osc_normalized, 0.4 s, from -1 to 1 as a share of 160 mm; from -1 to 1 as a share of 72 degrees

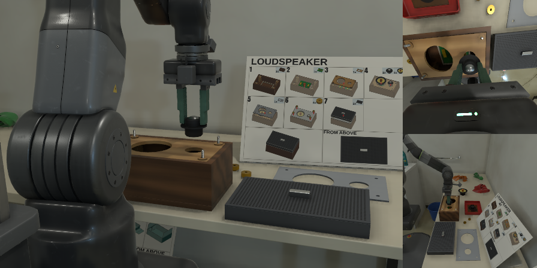R 466 -13 171, 0 0 -100, -1 -100 0, 34. Base. Camera -392 -328 381, 91 32 -26, 32 -95 -1

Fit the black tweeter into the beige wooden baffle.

[-0.001, 0.004, -0.189, 0.000, 0.000, 0.000, 1.00, 0.000, 0.000, 0.000]
